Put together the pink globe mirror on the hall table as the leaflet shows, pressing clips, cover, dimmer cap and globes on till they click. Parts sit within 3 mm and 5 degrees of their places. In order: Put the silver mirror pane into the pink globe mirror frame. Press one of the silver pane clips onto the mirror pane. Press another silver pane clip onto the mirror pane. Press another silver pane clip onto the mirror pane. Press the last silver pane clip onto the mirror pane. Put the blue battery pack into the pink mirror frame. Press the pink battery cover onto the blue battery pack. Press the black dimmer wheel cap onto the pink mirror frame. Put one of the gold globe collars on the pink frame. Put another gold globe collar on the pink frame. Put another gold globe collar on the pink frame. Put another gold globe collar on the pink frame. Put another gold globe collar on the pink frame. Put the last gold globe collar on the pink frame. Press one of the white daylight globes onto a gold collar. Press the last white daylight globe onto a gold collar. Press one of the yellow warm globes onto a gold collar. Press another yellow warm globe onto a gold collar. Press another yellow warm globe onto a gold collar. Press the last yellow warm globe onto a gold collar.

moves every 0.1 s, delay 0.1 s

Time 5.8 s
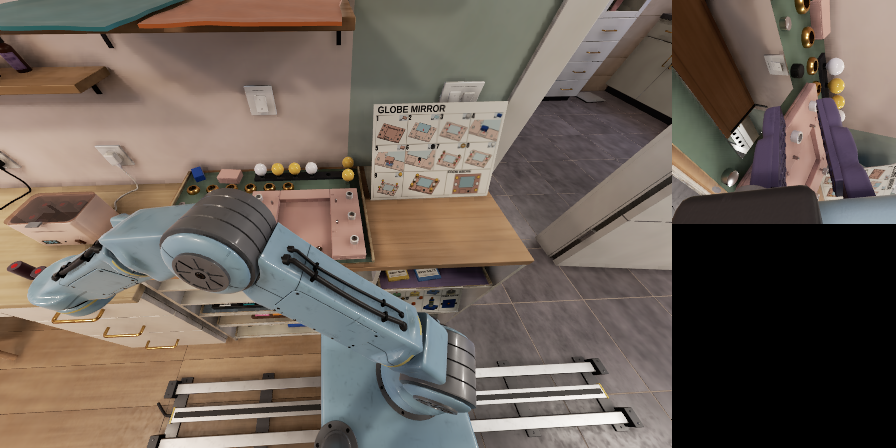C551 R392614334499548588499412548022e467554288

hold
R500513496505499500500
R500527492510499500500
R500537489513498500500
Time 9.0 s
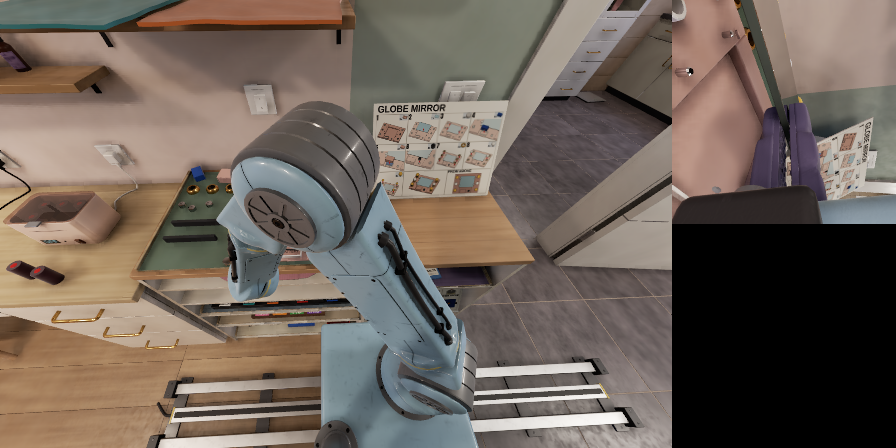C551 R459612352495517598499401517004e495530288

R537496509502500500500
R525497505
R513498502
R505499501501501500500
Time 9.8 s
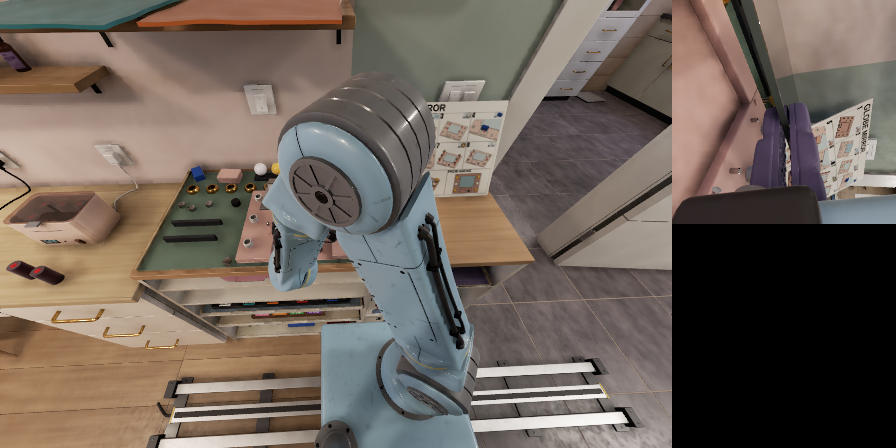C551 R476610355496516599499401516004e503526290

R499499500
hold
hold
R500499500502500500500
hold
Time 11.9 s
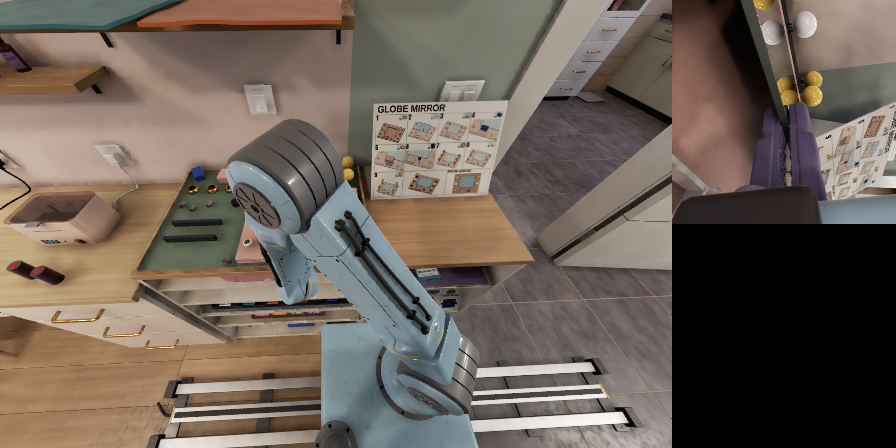C551 R476629356496516599498401516004e486540300

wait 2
R499501502497500500516
R499503500495500500500
R500506499491500500500
R500509499486500500500
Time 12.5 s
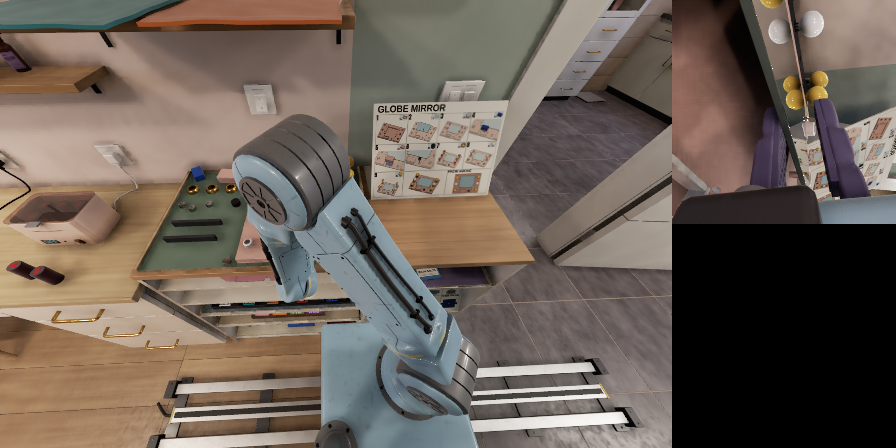C551 R475630356496521598498402521022e488539300

R501511500483500499500
R500511499483500499500
R500509499487500500500
R500506499492500500500
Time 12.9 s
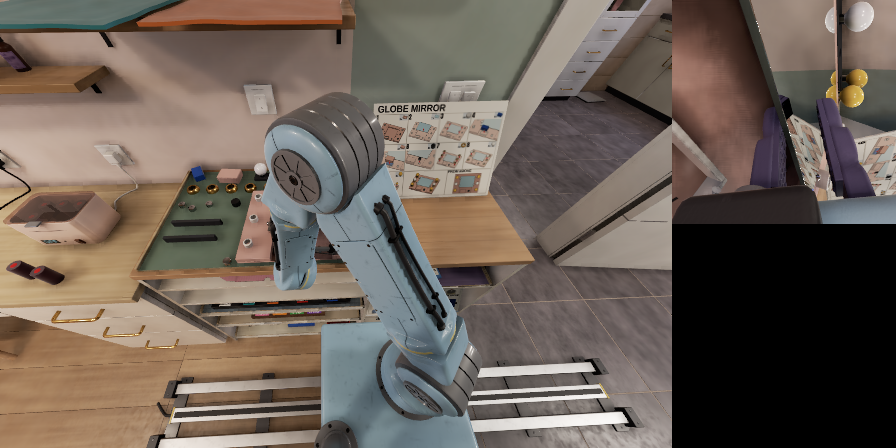C551 R476635355497544590497410544022e497534302

R500503499495500500500
R500501498
R500499495
R500498491
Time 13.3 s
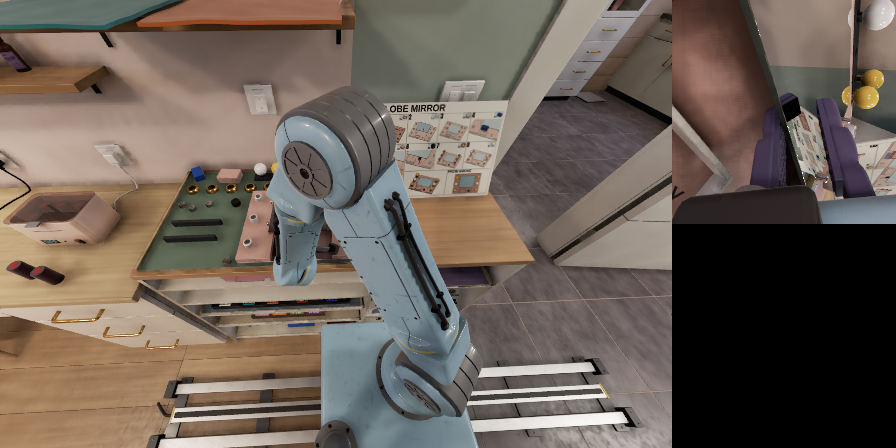C551 R476636355497550587497413550022e499533302

R501494486
R501491484
R500485486
R500482492500500499500
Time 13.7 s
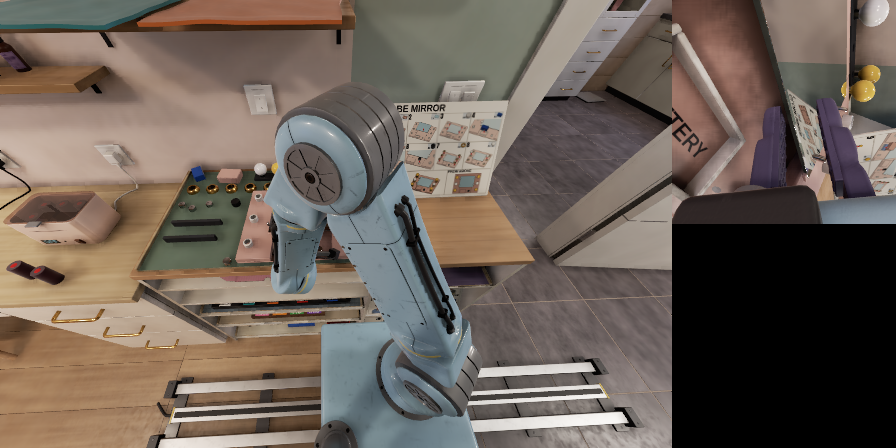C551 R476633349497550587497413550022e500530299

R500487496
R500495499
hold
R500500500
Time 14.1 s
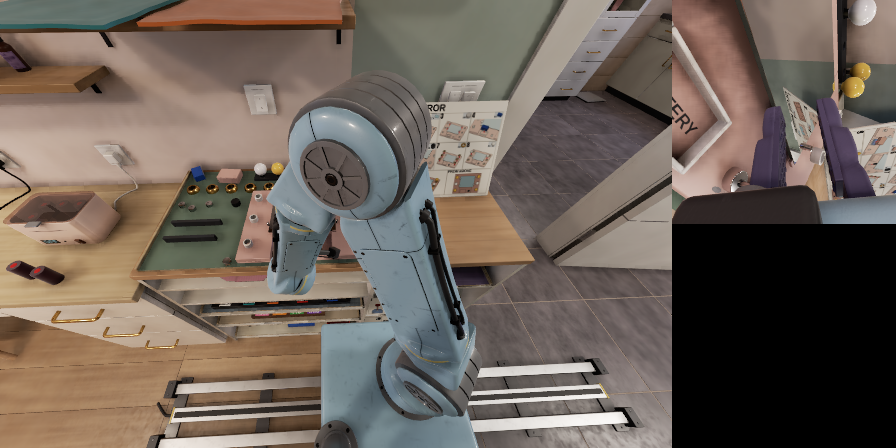C551 R476629347497550587497413550022e505527294

R500500501500501500500
R500498504499507497500
R501495507497513493500
R497496504492517491500e498502507
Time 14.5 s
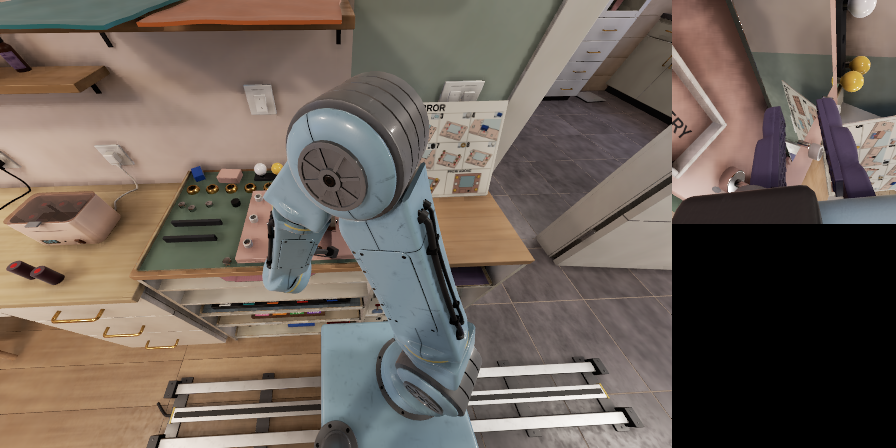C551 R476628349505551586497414551022e504527294

R494497498487519491500e500504514
R487499490482519494500e499505513
R478501481477516497500
R468502474474511501509
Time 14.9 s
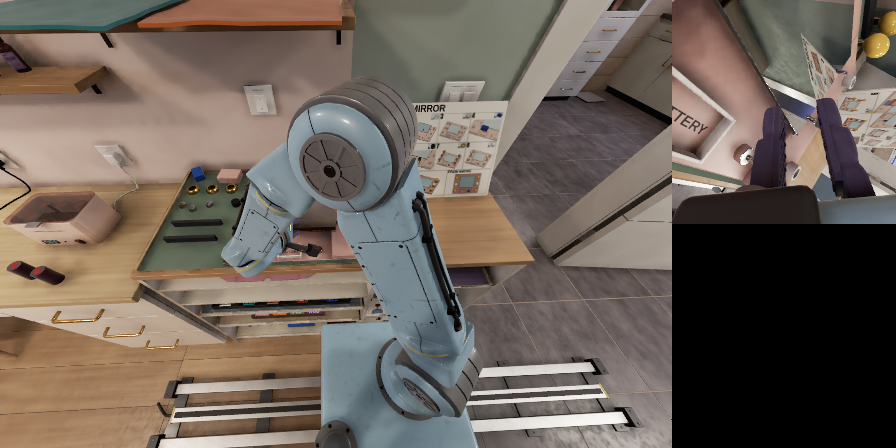C551 R471627346532566568505427568022e504529298

R458501469472507506500
R450498465471503510500
R446497466472499513500
R443497471474496516500
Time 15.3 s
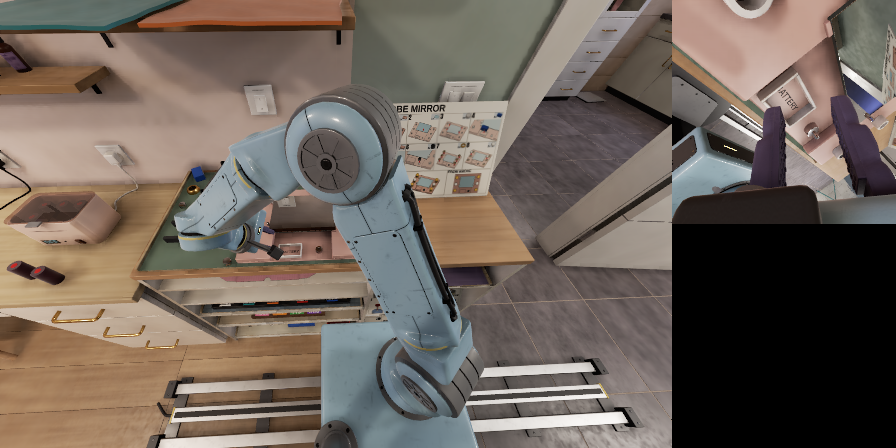C551 R452627332529590533517462591031e502531303

R440499476476494518500e495517527
R449505485481494517500e494520529
R465513497488496513500
R481515504494498507500
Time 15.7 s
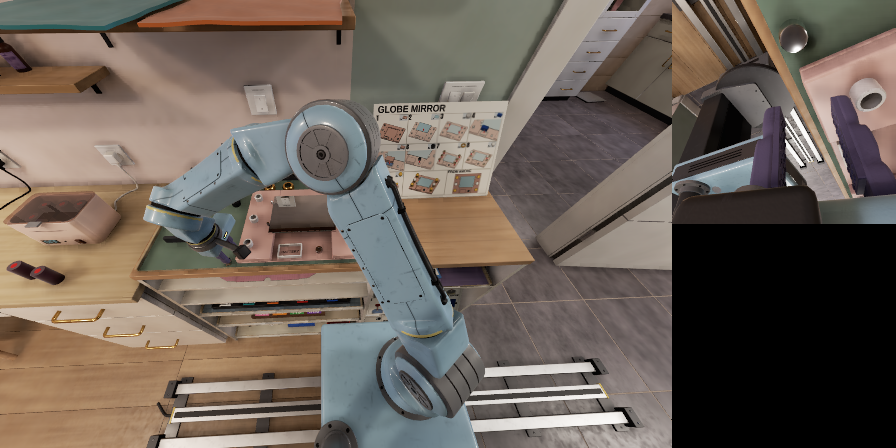C551 R429628324504600503514496599031e499538313

R492510503
hold
R501500500500500501500
hold
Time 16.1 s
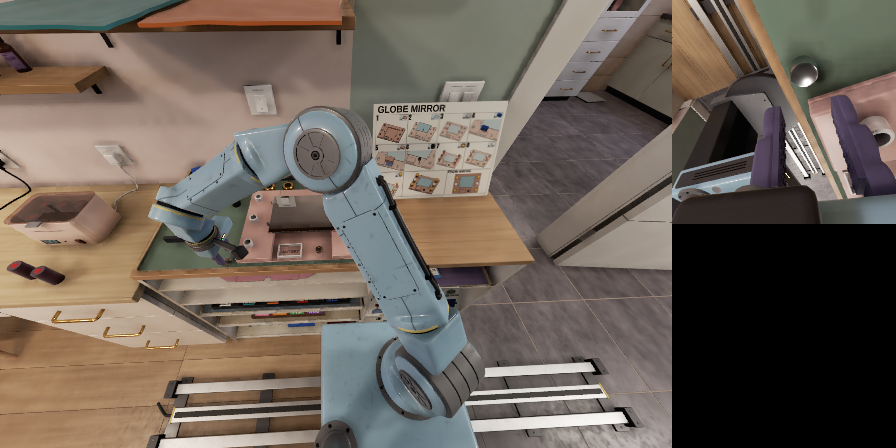C551 R425632325500600500513500599031e498542317

hold
R496509502
R492518504
R493521503
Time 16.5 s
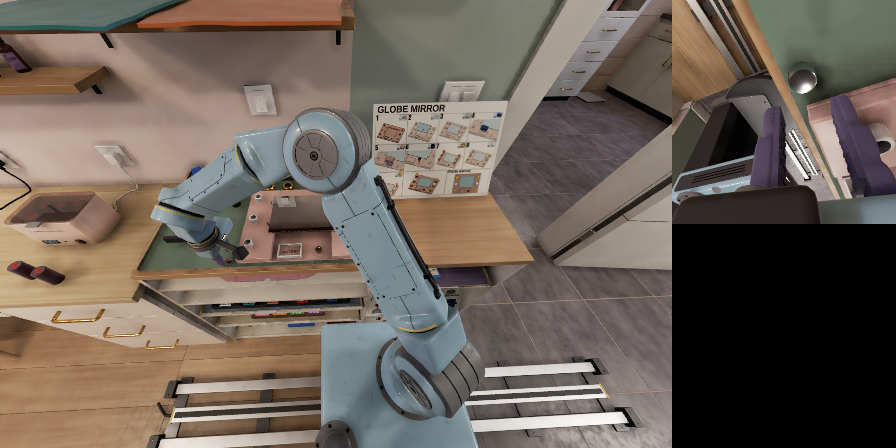C551 R424634325500600500513500599031e497543318

R497518501500500500469
R500512502
R500505503
hold
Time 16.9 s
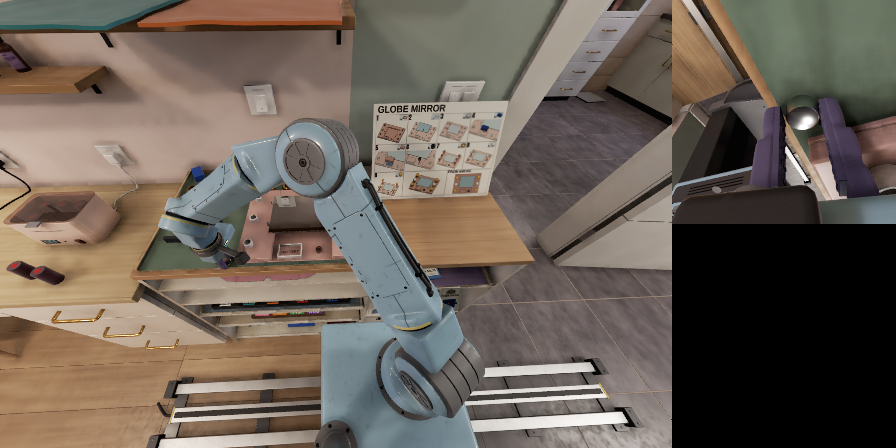C551 R423641326500600500513500599022e493547320

hold
hold
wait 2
R502488503500501500500
R505475506500503500500
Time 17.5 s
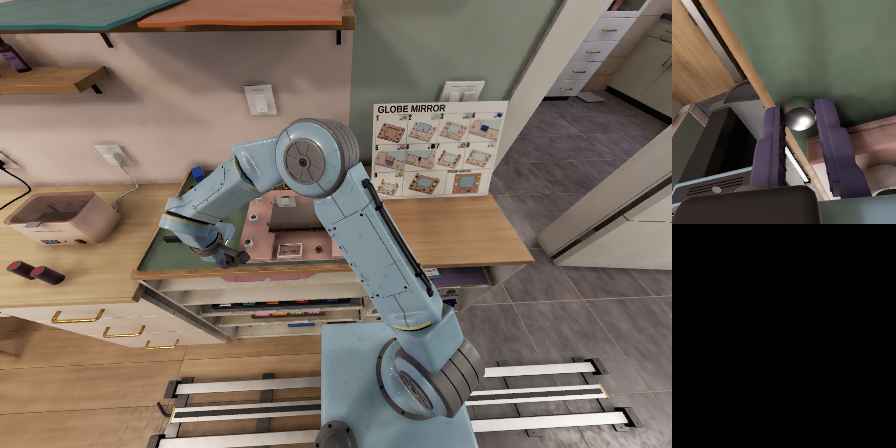C551 R423640327500600500513500599021e493547320

R513467514500508500500
R521467524500514500500
R528477533500519500500
R532490539500521499500
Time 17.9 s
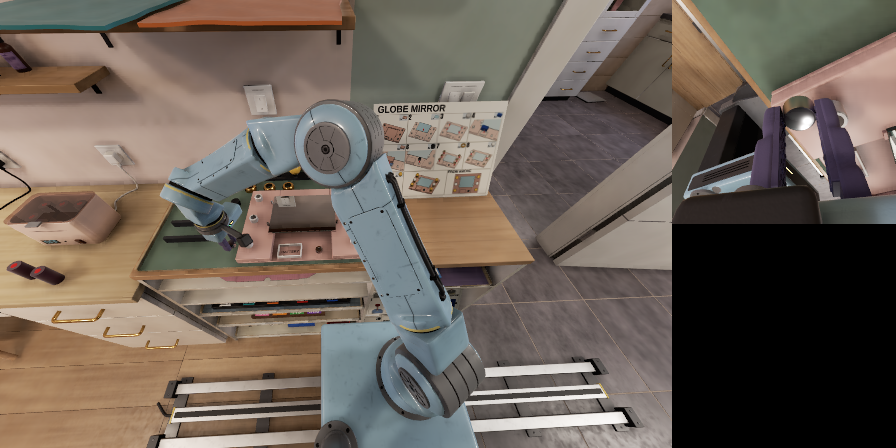C551 R430627335499600500529500596021e501541318

R533500540499521499500
R531504537500520500500
R525506529500514500500
R517507520500508500500
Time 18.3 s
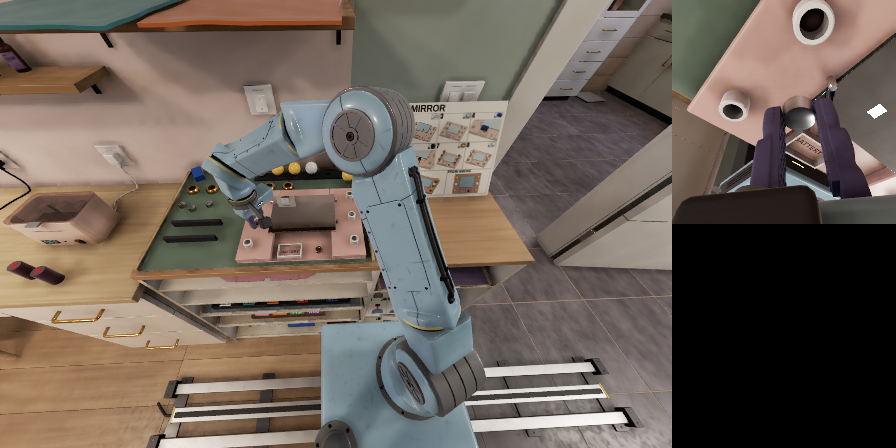C551 R444627351500600500557500582021e510538321

R509505511500504500500e506503507
R503502504
hold
hold
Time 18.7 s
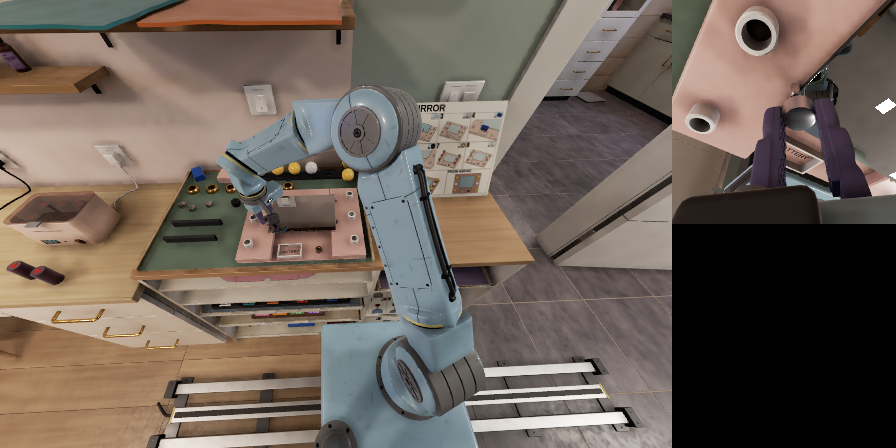C551 R448628355500600500561500579021e513539323

hold
R499502500
R498504501
R498505502
R498504501
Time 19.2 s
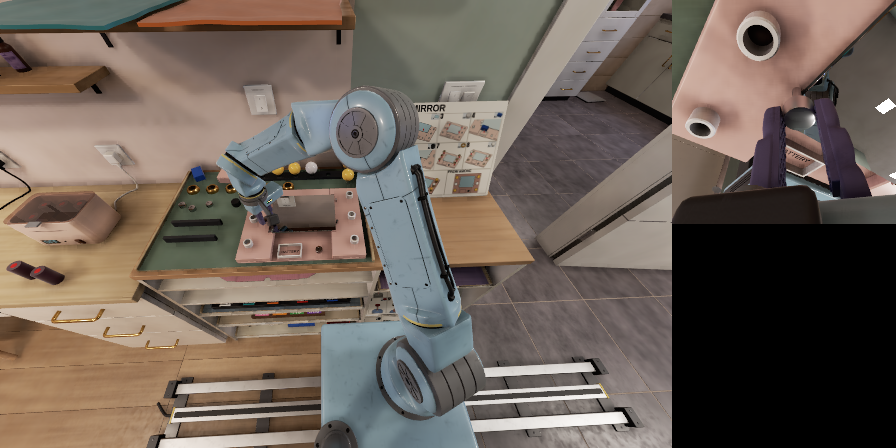C551 R447629356500600500561500580021e512539324

hold
R500502500
R500504500
R500505500
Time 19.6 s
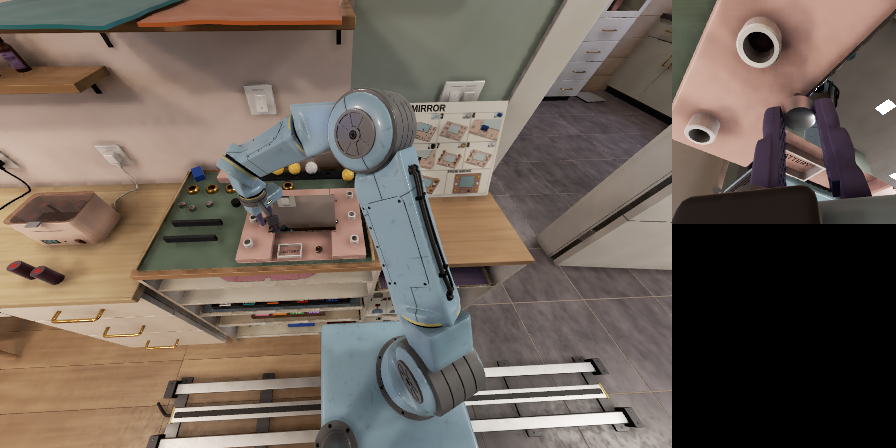C551 R447631356500600500561500580021e512540324

R500505500
R500507500
R500509500
R499507500
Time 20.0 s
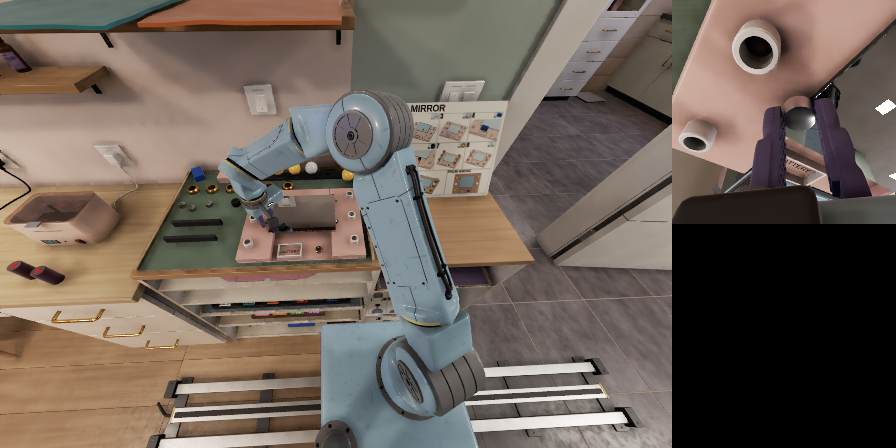C551 R447633356500600500561500580021e511541325

R499504500
R499502501
R499501501
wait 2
R500500500500500500500
hold
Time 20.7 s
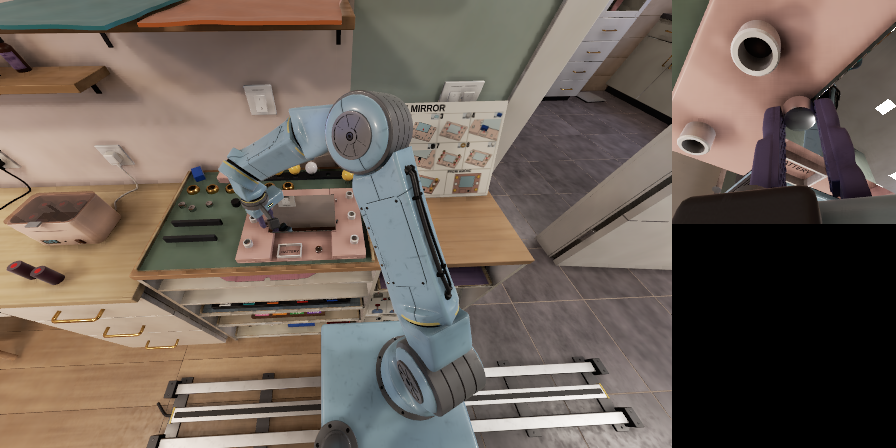C551 R447633356500600500561500579021e511541325

hold
hold
R500500500500500500514
R500500500500500500507
hold
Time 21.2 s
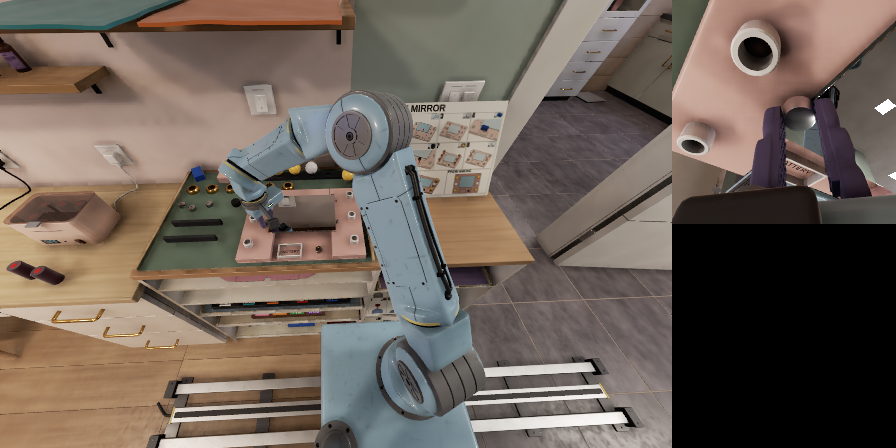C551 R447633356500600500561499580024e511541325

R500500501
hold
R499500500
R498497499500500501500
R498489499
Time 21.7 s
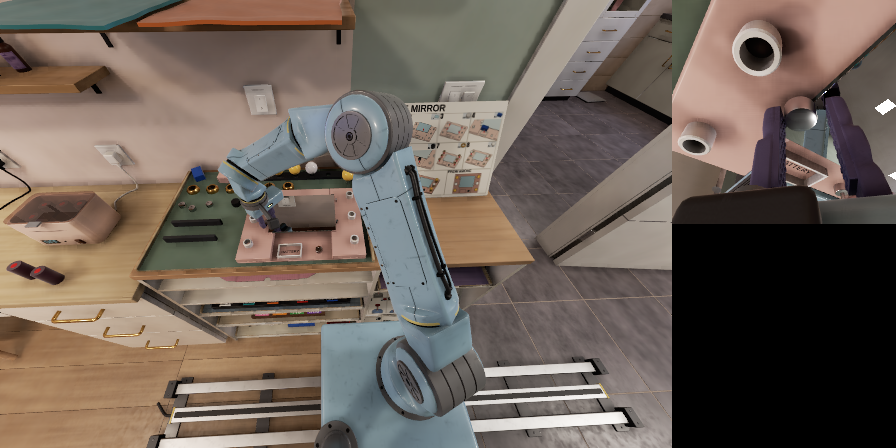C551 R447633356500600500561500579028e511541325

R499482499
R500480499
R500483500
R500490500
